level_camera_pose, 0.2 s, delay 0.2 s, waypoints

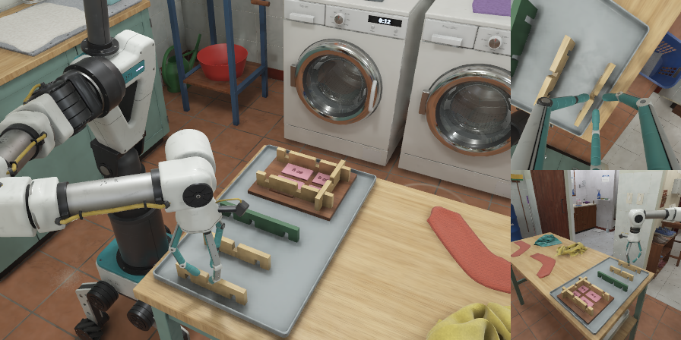R -130 787 662, 0 100 0, -49 0 -87, 29, tips 0 -21 200, 18 11 200, -18 10 199. Base. Camera 857, -2 62 78, 100 4 0
R467697416500600500451500413029t500500500i500500500m500500500 B500500500

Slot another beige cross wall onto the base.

R467704416500600500451500413030m501499500
